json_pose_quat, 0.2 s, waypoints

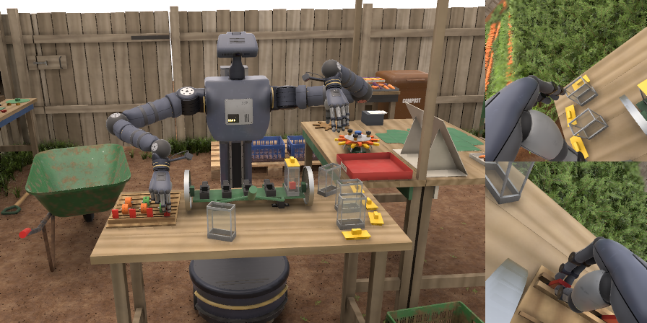R 562 -311 49, 0 0 -100, 100 -1 0, 3, tips 15 38 124, 23 55 125, 7 55 125, -10 42 56, -22 42 51. L 466 320 314, 0 1 -100, -100 4 0, 96, tips 15 12 123, 21 -106 124, 4 -106 125, -13 -107 122, -28 -104 102. Base. Camera 2091 -179 750, -94 9 -33, 10 99 -1
{"right": {"position": [0.562, -0.311, 0.049], "rotation": [0.003, 0.711, 0.703, -0.001], "gripper": 0.003, "thumb": [0.015, 0.038, 0.124], "index": [0.023, 0.055, 0.125], "middle": [0.007, 0.055, 0.125], "ring": [-0.010, 0.042, 0.056], "little": [-0.022, 0.042, 0.051]}, "left": {"position": [0.466, 0.320, 0.314], "rotation": [0.001, -0.695, 0.719, 0.002], "gripper": 0.096, "thumb": [0.015, 0.012, 0.123], "index": [0.021, -0.106, 0.124], "middle": [0.004, -0.106, 0.125], "ring": [-0.013, -0.107, 0.122], "little": [-0.028, -0.104, 0.102]}, "base": [0.000, 0.000, 0.000]}

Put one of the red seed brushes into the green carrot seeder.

{"right": {"position": [0.562, -0.310, 0.050], "rotation": [0.002, 0.711, 0.703, -0.001], "gripper": 0.000, "thumb": [0.016, 0.050, 0.120], "index": [0.023, 0.049, 0.124], "middle": [0.006, 0.050, 0.123], "ring": [-0.010, 0.041, 0.057], "little": [-0.021, 0.041, 0.052]}, "left": {"position": [0.466, 0.320, 0.315]}}
